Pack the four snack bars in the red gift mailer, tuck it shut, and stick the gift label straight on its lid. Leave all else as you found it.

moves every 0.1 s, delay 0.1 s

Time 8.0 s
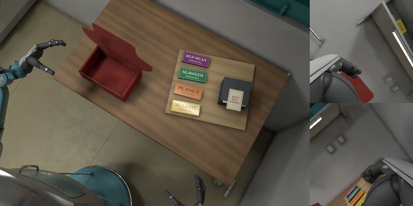C574 R521772247456512589590502544096t515488623i521606624m504606625e465759148 L409750358597485479479500402096t515512623i521394624m504394625e341782277

hold
B504501500
B514504500
B528507500
B540510500
B550513500
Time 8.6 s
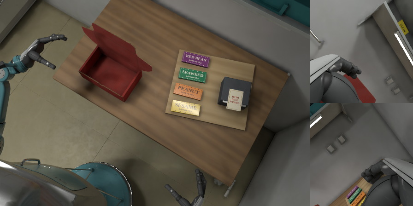C574 R523772258456512589590502544096t515488623i521606624m504606625e467759159 L411750368597485479479500402096t515512623i521394624m504394625e343783288

B556514501
B558514501
B556514500
B550513500
B542511500
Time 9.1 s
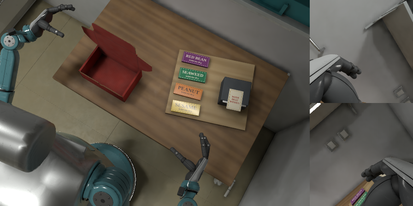C574 R527772290456512589590502544096t515488623i521606624m504606625e471759191 L415750400597485479479500402096t515512623i521394624m504394625e347782319

B531508500
B518505500
hold
hold
hold
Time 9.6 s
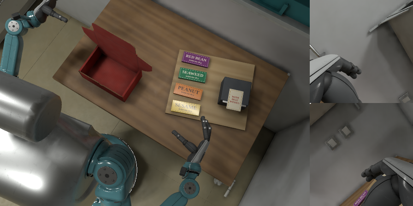C574 R528772299456512589590502544096t515488623i521606624m504606625e473759200 L416750409597485479479500402096t515512623i521394624m504394625e349782329

hold
hold
hold
hold
hold
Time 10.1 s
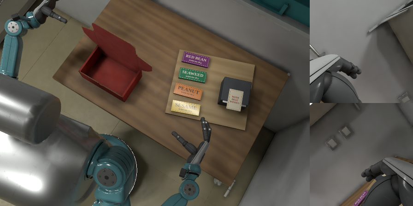C574 R528772299456512589590502544096t515488623i521606624m504606625e473759200 L416750409597485479479500402096t515512623i521394624m504394625e349782328

Ri498500500m500487500
Ri496500500m500461491
Ri495500500m501443468
Rm502452453
Ri498500500m502476459
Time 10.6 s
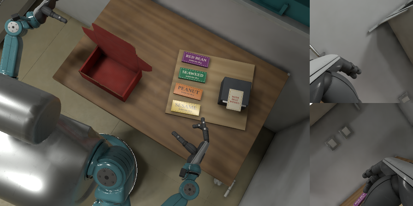C574 R528772299456512589590502544074t515488623i517605624m505550597e473759200 L416750409597485479479500402096t515512623i521394624m504394625e349782329

hold
hold
hold
R502506513502496494500t500504501i499496501 L489503499504501504500t500496501i500504501m500504500
R504512527505492486500t500510501i499490501 L478507498509502509500t500490501i500510501m500510500
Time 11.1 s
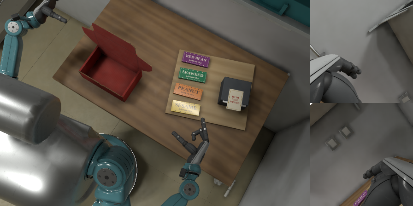C574 R529773301455512588589499546071t515488623i516604624m506544575e474761202 L415751409597487479479502402096t515511623i521395625m504394625e347782329

R506517542505486478500t500512501i500489501 L470513496515505515500t500489501i500512501m500512500
R508521552502481472500t500513500i500487500 L467518493520508520500t500487500i500512500m500512500
R509522558496477468500t500505501i500495501m500500499 L471521488522510523500t500488500i500511500m500512500
R509522559489475467500t501519500i501481500m500500497e573497542 L479523484523511525500t500488500i500511500m500512500
R509524558480475469500t500503500i500499500m500500499e579481541 L485525483524512528500t500487500i500511500m500512500
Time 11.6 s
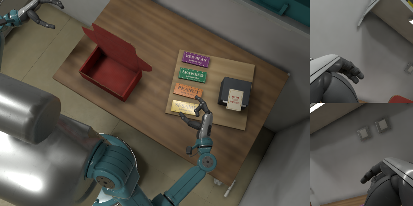C574 R531785327438541567555462574046t515505625i515587626m506544574e500773226 L400762403589532469460524411064t515493624i521414626m504413625e332777331

R510528556474478472500t500515499i501487499m500500499e574472547 L488525482524513530500t500488500i500511500m500512500
R510535550470485478500t499496499i499506499m500500501e558472552 L489526482522513531500t500490500i500512500m500512500
R509540543470492483500t500495500i500505500 L490525483519512531500t500491500i500512500m500512500
R507537532475498488500t500492500 L492521486515509526500t500492500i500506500m500505500
R505530522481501493500 L495515489510507519500t500497500i500504500m500505500
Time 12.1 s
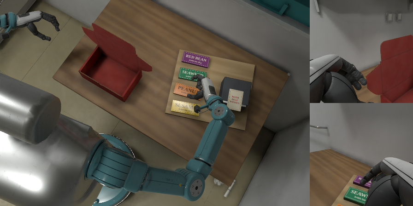C574 R537805350448583519522491597043t515507625i515587626m506544574e526762253 L393777395551583475429523433032t515477625i521431626m504430625e319770333

R502518511489502496500i500501500 L498508494505504510500t500497500m500502500
R500506504 L499502498t500498499i500504499
Lt500491498i500507498m500503499
L500500500500500500500t500499500i500501500m500501500
Li500498501
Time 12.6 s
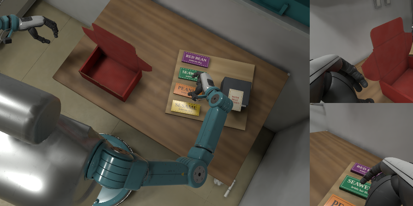C574 R537809353452587512524500597045t515506624i515588626m506544574e527761259 L392780393542588478425520437021t515471623i521437624m504434625e318768333

Lt500503501i500496501m500499500
R499504499 Lm500499500
R498512497500501501500
R497520496500502501500
R497526495500503500500
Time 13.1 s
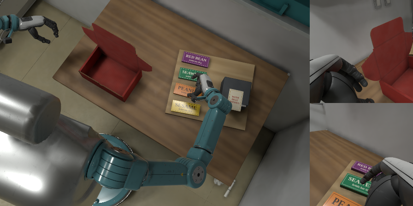C574 R537814352451586513525500597045t515506624i515588626m506544574e525763258 L392780393542588478425520437026t515474624i521433625m504433625e318768333

R497526495
R498522497
R498517500t500505500i500495500
R499513501t500511500i500490500
R500509500t500511500i500489500
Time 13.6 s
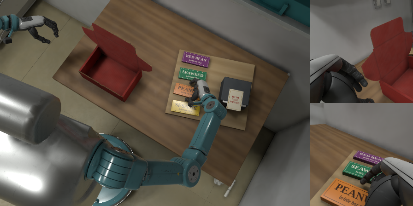C574 R535825351452586514527500596039t515510625i515584626m506544574e521767259 L392780393542588478425520437026t515474624i521433625m504433625e318768333

Rt500510500i500489500
Rt500509500i500496500
Rt500505499i500492499m500500499
Rt501514498i502483497m500500497
R500497500t501521495i502475494
R499492500i502477495m500500497
R493483499500501500500t502525494i503475494m500500497
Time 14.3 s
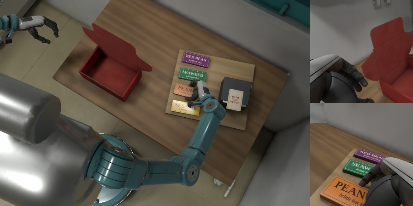C574 R535825351452587513527500596030t515516624i515577625m506544571e521767259 L392780393542588478425520437026t515474624i521433625m504433625e318768333

R484475498500502500500t502525495m500500497
R470469496500503500500i503475494m500500497
R456466495500505500500
R446468494500506501500m500500497
R442473493501506501500
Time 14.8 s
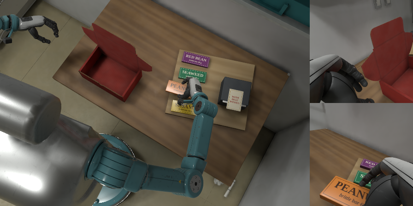C574 R521811349454587516533500594029t515516624i515577625m506544567e523764246 L392780393542588478425520437026t515474624i521433625m504433625e318768333

R439482493500505501500
R436490493500505501500m500500497
R437495496500506501500
R438498502500506501500
R442500514500505500500
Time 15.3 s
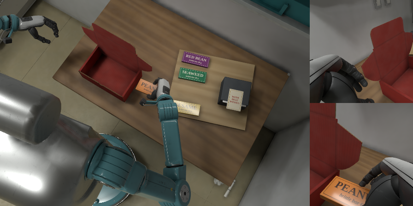C574 R488804346455587522543500590029t515516624i515577625m506544563e507775242 L392780393542588478425520437026t515474624i521433625m504433625e318768333

R446502528500504500500
R449502536500504500500
R450503539500504500500
R456502534500503500500e468508538
R467501526500503500500e487502530
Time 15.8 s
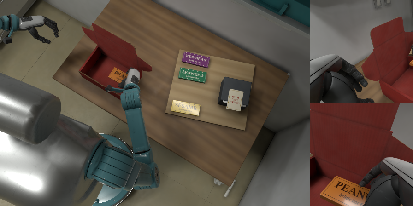C574 R459805362456586525550500587029t515516624i515577625m506544563e484786262 L392780393542588478425520437026t515474624i521433625m504433625e318768333

R481501516e498499519
hold
hold
hold
hold
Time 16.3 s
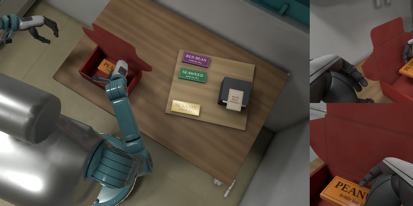C574 R452805367457587526552500585029t515516624i515577625m506544563e483785267 L392780393542588478425520437026t515474624i521433625m504433625e318768333

R500500500
R499502500
R497512502e508499501
R494524504e510498502
R493533505e509498503
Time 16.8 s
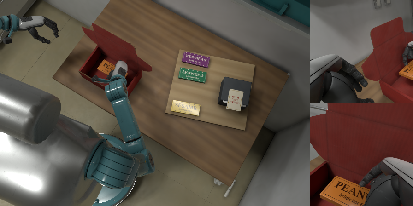C574 R451810368457587526552500585029t515516624i515577625m506544563e485785268 L392780393542588478425520437026t515474624i521433625m504433625e318768333

R491537505501500500500e503499503
R493534504e498500502
R496526502500500500500t501519497i502481497m500501500
R499519501t500506499i500494499m500501500
R499513500t500499500i500501500m500499500
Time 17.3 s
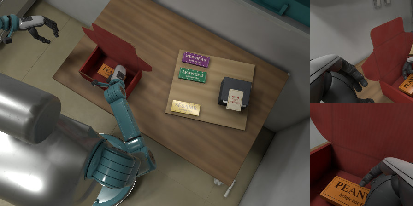C574 R448826370457587526552500585030t515516624i515577625m506545563e484785269 L392780393542588478425520437026t515474624i521433625m504433625e318768333

R500507499t500499500i500501500m500499500
Rt500498500i500501500
Rt500498500i500502500
Rt500495500i500505500m500500502
Rt500492500i500509500m500499506
Ri500507500m500499507
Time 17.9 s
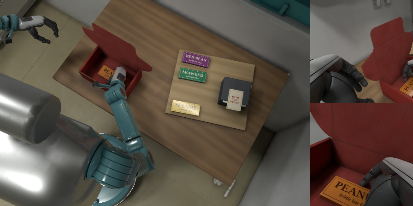C574 R448828370457587526552500585037t515511624i515582625m506544564e484785268 L392780393542588478425520437026t515474624i521433625m504433625e318768333

Rt500496500m500499507
R500499500m500501506
R500495500
R501488500
R505476498m500500501
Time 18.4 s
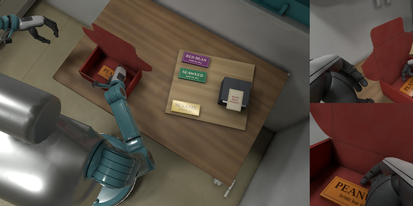C574 R448827370457587526552500585045t515505624i515588625m506544573e484785268 L392780393542588478425520437026t515474624i521433625m504433625e318768333

R509466495
R515461490
R521462484500499500500e527494492
R532471475500497500500
R541482468500495500500
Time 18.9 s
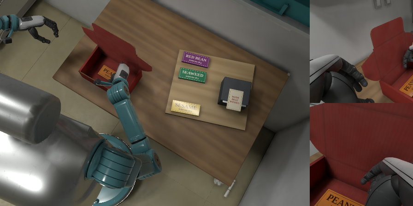C574 R456808364457586526551499586045t515505624i515588625m506543574e496782263 L392780393542588478425520437026t515474624i521433625m504433625e318768333

R546490463500494500500
R549494462500494500500
R552496465499493501500
R555497470499493501500 L500500500
R558500477500493500500e547442476
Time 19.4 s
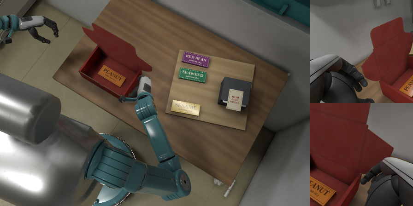C574 R482804345454586521541500591045t515505624i515588625m506543574e522764243 L392780393542588478425520437026t515474624i521433625m504433625e318768333

R560502482500492500500e542440486
R558503486500493500500e533445494
R553504488500494500500e523455500
R552506489499494500500e513471501
R552508489499494500500e504489499
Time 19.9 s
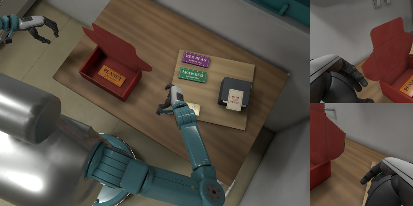C574 R512805337453587515529500596045t515505624i515588625m506543574e538738239 L392779393542588478425520437026t515474624i521433625m504433625e318768333

R548509489500494500500
R539508491501495501500
R528506493501496501500
R514503496
hold
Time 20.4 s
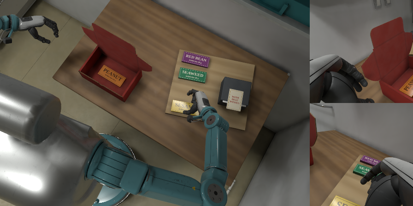C574 R533809332450586511521500598045t515505624i515588625m506543574e536741239 L392780393542588478425520437026t515474624i521433625m504433625e318768333

R500500500
hold
R500502500
R499509500
R498518500500499500500
R497524499
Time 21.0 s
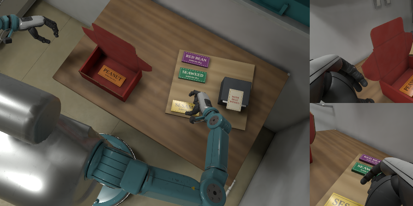C574 R533812332451586511521500598045t515505624i515588625m506543574e535744240 L392780393542588478425520437026t515474624i521433625m504433625e318768333

R498526499500499500500
R499524499
R499520500t500503500i500497500
R499515500t500508500i500491500
R500511500t500511500i500488500
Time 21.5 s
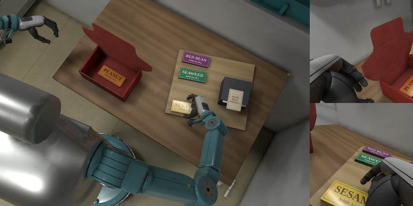C574 R532824331450586510519500598043t515507624i515586625m506543574e531753243 L392780393542588478425520437026t515474624i521433625m504433625e318768333

R500506500t500511500i500488500
Rt500510500
Rt500502500i501495500
Rt501511499i502487498m500500498
R500499500t501520496i503478495m500500497
R499494500t501522495i502476494m500500497
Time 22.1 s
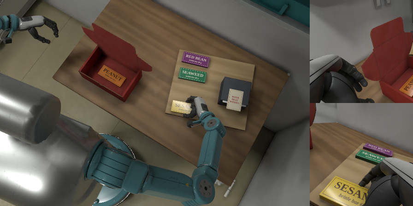C574 R532826331450586510519500598030t515515625i515576626m506544572e531753243 L392780393542588478425520437026t515474624i521433625m504433625e318768333

R497487501t502525495i503475494m500500497
R490478503500501499500m500500497
R479472506500503499500m500500497
R466469508499505500500m500500497
R457469510500506501500e510478495
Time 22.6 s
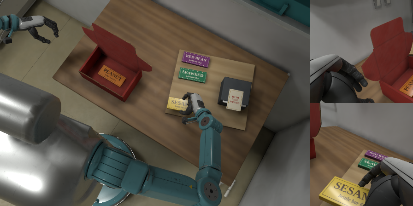C574 R524814334452587511523500597030t515515624i516576625m506544568e536743240 L392780393542588478425520437026t515474624i521433625m504433625e318768333

R452473511500506501500t502525495m500500497e501495496
R450478511500507501500e492514497
R447484513501507501500m500500497
R443492514501508501500
R441496518500508500500
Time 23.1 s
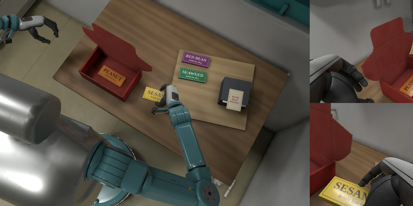C574 R496804340453586518535500594030t515515624i516576625m506544564e529753239 L392780393542588478425520437026t515474624i521433625m504433625e318768333

R442497523500508500500m500501499
R444499529500507500500
R447502535500507500500
R450503538500506500500
R451503539500505500500
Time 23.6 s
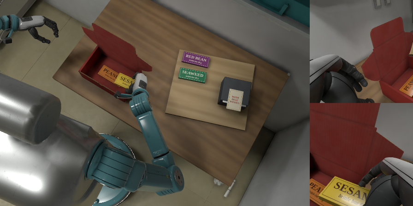C574 R467804356455586523547501588030t515515624i516576625m506545563e503779257 L392780393542588478425520437026t515474624i521433625m504433625e318768333

R458502533501505500500
R469501524501504500500e470508527
R482500514
hold
Rt503525495
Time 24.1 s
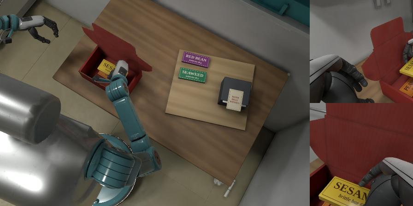C574 R452805368457586526552500586030t515515624i516576625m506545563e490784269 L392780393542588478425520437026t515474624i521433625m504433625e318768333

hold
hold
hold
R500501500
R500501499
hold
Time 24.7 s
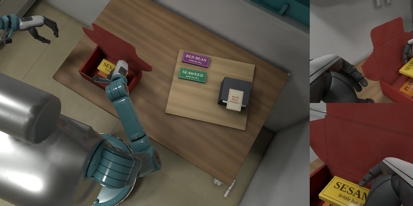C574 R453805368457586526552500586030t516515624i516576625m506545563e490784269 L392780393542588478425520437026t515474624i521433625m504433625e318768333

hold
R500502501
R498510502
R494520504
R491529505
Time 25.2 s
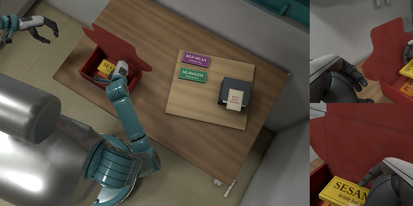C574 R452808368457586526552500586030t516515624i516576625m506545563e488784268 L392780393542588478425520437026t515474624i521433625m504433625e318768333

R490532505500501499500
R493529504
R496523502500500500500t503519497i501481496
R499517500t501507499i500494499
R500511500t500499500i500501500
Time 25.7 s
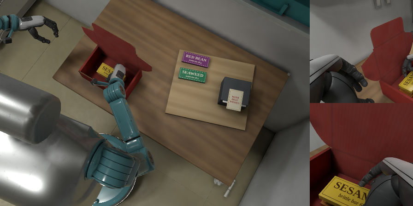C574 R448823370457587526552500585030t517515624i516576625m506545563e483785268 L392780393542588478425520437026t515474624i521433625m504433625e318768333

R500506500t499499500i501501500
Rt499498500i501501500
Rt500498500i501502500
Rt500495500i500506500m500500502
Rt499492500i499510500m500499506
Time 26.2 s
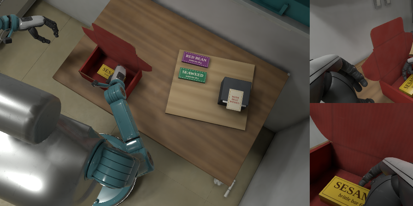C574 R448825370457587526552500585036t516511625i517580625m506545563e483785268 L392780393542588478425520437026t515474624i521433625m504433625e318768333

Rt499494500i499508500
R500499500t499497500m500500506
Rm500500506
hold
R500500501m500500503
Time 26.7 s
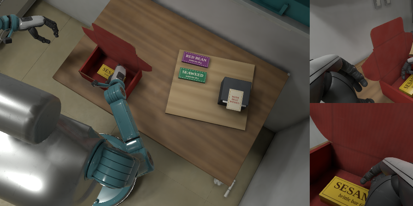C574 R448825370457587526552500585045t515505625i516588625m506543573e483785268 L392780393542588478425520437026t515474624i521433625m504433625e318768333

hold
Rm500500501
R500497500e504499501
R500493499
R503484498
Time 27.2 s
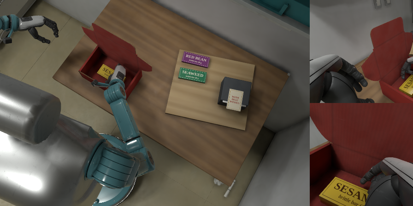C574 R448823370457587526552500585045t515505625i516588625m506544574e484785268 L392780393542588478425520437026t515474624i521433625m504433625e318768333

R507473495
R515465491
R522465485500499500500
R531472477499498499500
R539482469499496499500e542486473
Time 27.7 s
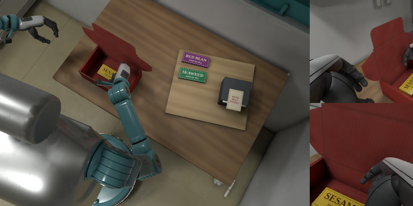C574 R458808363458587526551500586045t515505625i516588625m506544574e494783263 L392780393542588478425520437026t515474624i521433625m504433625e318768333

R544489465499495499500e549479465
R547493463499495499500e549473461
R549495471499495499500e546468467
R550497484499494498500
R553498500499494498500
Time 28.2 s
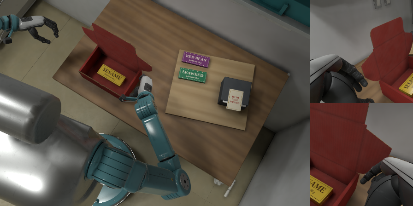C574 R483804347458588520542500591045t515505625i516588625m506544574e518768247 L392779393542588478425520437026t515474624i521433625m504433625e318768333

R555500514499494498500
R557501522499494498500
R557502525499494498500
R557503525499494498500
R557506525499493498500
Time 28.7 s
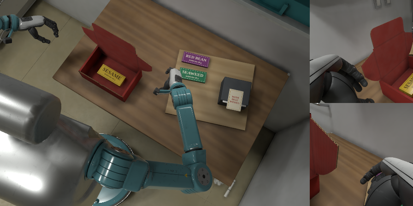C574 R513805358459590514532500595045t515505625i516588625m506544574e531756256 L392780393542588478425520437026t515474624i521433625m504433625e318768333

R556507525499493497500
R555508525500494497500
R548508521500495498500
R536507515500496498500
R521505509500497498500
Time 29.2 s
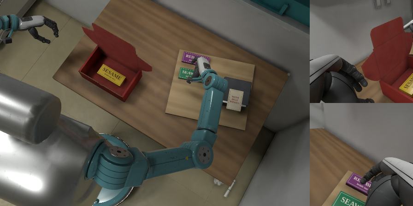C574 R540808370460591509521500598045t515505625i516588625m506544574e530754275 L392780393542588478425520437026t515474624i521433625m504433625e318768333

R509502504
hold
R500501499
hold
R499505500
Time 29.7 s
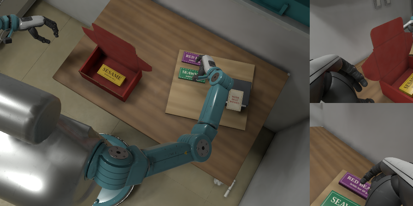C574 R542809370461592508520500598045t515505625i516588625m506544574e530754278 L392780393542588478425520437026t515474624i521433625m504433625e318768333

R499513500
R499521500
R498526500
R498526500
R499522500
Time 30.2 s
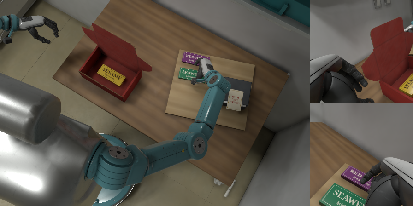C574 R541820370461592508520500598045t515505625i516588625m506544574e526757281 L392780393542588478425520437026t515474624i521433625m504433625e318768333

R500517500t500504500i499495500
R499514500t500510500i499489500
R499509501t500511500i500488500
Rt500510500i500488500
Rt500509500i500501500
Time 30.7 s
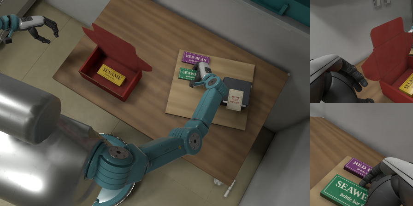C574 R541826371461592508520500598032t515514625i515578626m506544574e523759284 L392780393542588478425520437026t515474624i521433625m504433625e318768333

Rt501505499i501492499m500500499
Rt501514498i502483497m500500497
R500497500t502520496i503474494
R500491500m500500497
R495484496500501500500t502525495i503475494m500500497
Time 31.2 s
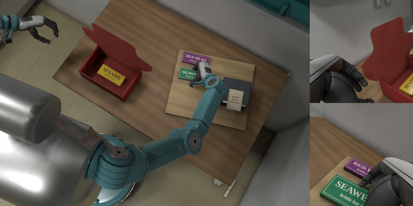C574 R541824371462592508520500598030t515515625i515575625m506544571e524759283 L392780393542588478425520437026t515474624i521433625m504433625e318768333

R484476491500502500500m500500497
R471472485500504500500m500500497
R459472479500505500500
R450473475500505501500m500500497
R446473474500506502500
